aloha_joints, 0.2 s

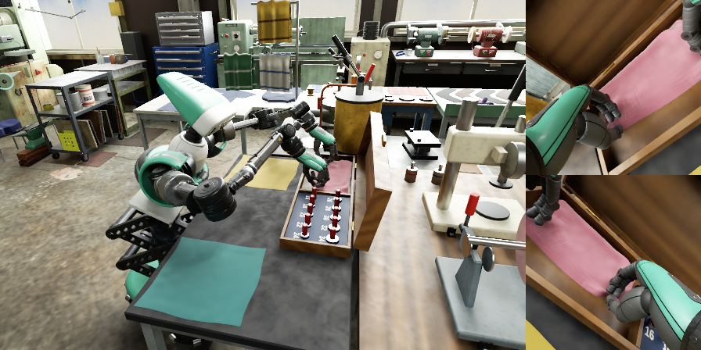R joints 130 42 -81 105 71 -86 61, 628 -101 22, 2 0 -100, 100 3 2, 1, tips 16 43 120, 23 60 123, 6 59 122, -10 40 62, -21 40 56. L joints 120 37 -70 96 67 -85 44, 661 88 24, 3 1 -100, -98 22 -3, 11, tips 15 -35 123, 23 -61 125, 6 -61 124, -10 -40 65, -21 -39 59. Torso joints 40. Base. Camera 633 -1125 606, -16 87 -47, 99 16 -3
[2.094, 0.648, -1.223, 1.682, 1.177, -1.479, 0.763, 0.11, 0.015, -0.035, 0.123, 0.023, -0.061, 0.125, 0.006, -0.061, 0.124, -0.010, -0.040, 0.065, -0.021, -0.039, 0.059, 2.261, 0.733, -1.412, 1.828, 1.239, -1.505, 1.060, 0.01, 0.016, 0.043, 0.120, 0.023, 0.060, 0.123, 0.006, 0.059, 0.122, -0.010, 0.040, 0.062, -0.021, 0.040, 0.056, 0.040, 0.000, 0.000, 0.000]

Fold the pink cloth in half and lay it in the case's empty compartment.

[2.090, 0.644, -1.226, 1.674, 1.174, -1.473, 0.759, 0.13, 0.015, -0.034, 0.124, 0.023, -0.062, 0.125, 0.006, -0.061, 0.125, -0.010, -0.040, 0.066, -0.021, -0.039, 0.060, 2.256, 0.733, -1.415, 1.828, 1.227, -1.496, 1.061, 0.00, 0.017, 0.047, 0.119, 0.023, 0.057, 0.123, 0.006, 0.056, 0.122, -0.010, 0.040, 0.059, -0.021, 0.039, 0.055, 0.040, 0.000, 0.000, 0.000]
